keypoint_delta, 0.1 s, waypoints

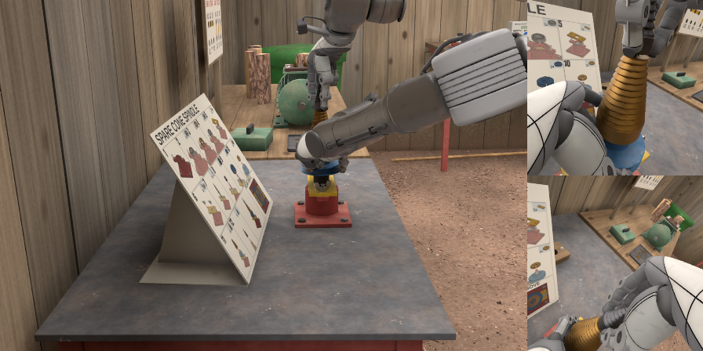R 113 219 1252, 0 100 0, -21 0 98, 15, tips 15 31 134, 27 64 136, 7 61 136, -11 47 60. L 121 352 1246, 24 69 68, 91 7 -40, 42, tips 13 -13 133, 26 -96 135, 7 -49 67, -11 -47 60. Base. Camera 474, -1 29 96, 100 3 0

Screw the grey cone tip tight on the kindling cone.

R500500500497500515503500487t501521493i496486495m499485492r500499500 L499499501487500504514503492t492451484i495558482m500500500r500500500 B500500500
